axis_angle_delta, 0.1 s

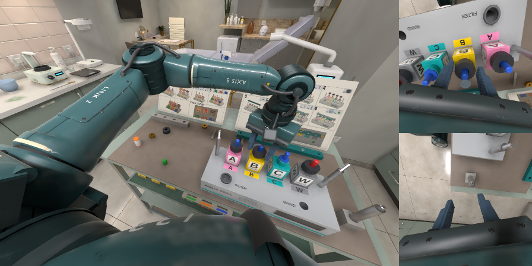R 350 -353 225, 0 0 -100, 94 33 0, 49. L 418 -49 159, 0 0 -100, 41 91 0, 47. Base. Camera 107 30 478, 68 26 -68, 36 -93 0

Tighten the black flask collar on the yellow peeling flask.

right position: 0.0 0.0 0.0
left position: 0.0 0.0 0.0; rotation: 0.00 0.00 1.00 30.0
base: 0.0 0.0 0.0
